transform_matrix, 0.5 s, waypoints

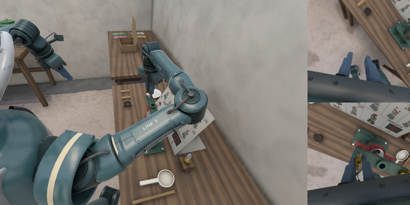R 493 -295 298, 2 0 -100, -47 -88 -1, 16. L 404 63 377, 31 -15 -94, -44 -90 0, 30. Base. Camera -79 -402 749, 74 11 -67, 19 -98 5
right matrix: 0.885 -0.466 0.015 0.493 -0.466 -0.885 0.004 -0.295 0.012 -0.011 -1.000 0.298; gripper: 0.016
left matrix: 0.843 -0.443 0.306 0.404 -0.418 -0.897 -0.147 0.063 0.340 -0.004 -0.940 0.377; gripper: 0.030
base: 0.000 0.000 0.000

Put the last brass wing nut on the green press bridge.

right matrix: 0.823 -0.568 0.013 0.493 -0.568 -0.823 0.005 -0.295 0.008 -0.012 -1.000 0.283; gripper: 0.000
left matrix: 0.843 -0.443 0.306 0.404 -0.418 -0.897 -0.148 0.063 0.340 -0.004 -0.940 0.377
